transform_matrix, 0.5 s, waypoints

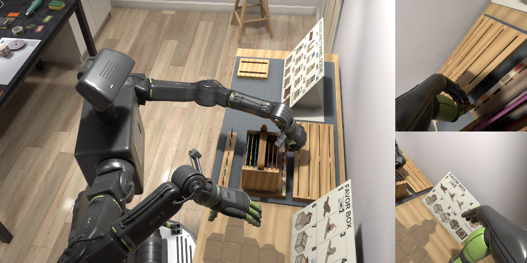R 374 -344 383, 0 0 -100, 100 0 0, 96, tips 15 -12 123, 21 106 124, 4 106 125, -13 107 122, -28 104 102. L 653 111 87, -19 31 -93, -93 24 27, 0, tips 15 -40 125, 24 -55 125, 6 -54 126, -10 -41 60, -22 -40 55. Base. Camera 308 -893 1332, -1 67 -74, 100 -7 -7
right matrix: -0.001 1.000 -0.002 0.374 1.000 0.001 0.002 -0.344 0.002 -0.002 -1.000 0.383; gripper: 0.096; thumb: 0.015 -0.012 0.123; index: 0.021 0.106 0.124; middle: 0.004 0.106 0.125; ring: -0.013 0.107 0.122; little: -0.028 0.104 0.102
left matrix: -0.312 -0.930 -0.192 0.653 -0.919 0.245 0.308 0.111 -0.239 0.272 -0.932 0.087; gripper: 0.000; thumb: 0.015 -0.040 0.125; index: 0.024 -0.055 0.125; middle: 0.006 -0.054 0.126; ring: -0.010 -0.041 0.060; little: -0.022 -0.040 0.055
base: 0.000 0.000 0.000

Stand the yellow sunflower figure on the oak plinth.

right matrix: 0.000 1.000 -0.002 0.374 1.000 0.000 0.000 -0.344 0.000 -0.002 -1.000 0.383
left matrix: -0.339 -0.927 -0.160 0.647 -0.911 0.281 0.302 0.109 -0.235 0.248 -0.940 0.083; thumb: 0.016 -0.046 0.123; index: 0.023 -0.052 0.125; middle: 0.007 -0.050 0.125; ring: -0.010 -0.041 0.061; little: -0.021 -0.040 0.055
